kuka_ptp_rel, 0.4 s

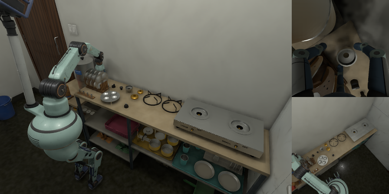R joints -18 54 63 5 49 75, 615 230 58, 8 14 -99, 49 -87 -8, 79, tips 0 -48 147, 41 23 147, -41 24 147. Torso joints 266. Base. Camera -529 -950 917, 71 39 -58, 49 -87 1

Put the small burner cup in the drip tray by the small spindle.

PTP_REL {A1 0.03, A2 0.08, A3 -0.01, A4 0.02, A5 -0.05, A6 -0.04}
GRIP(56.0)
SET_thumb({thumb_x 0.0, thumb_y 12.7, thumb_z 0.0})
SET_index({index_x -10.9, index_y -6.9, index_z -0.2})
SET_middle({middle_x 10.2, middle_y -6.8, middle_z 0.0})
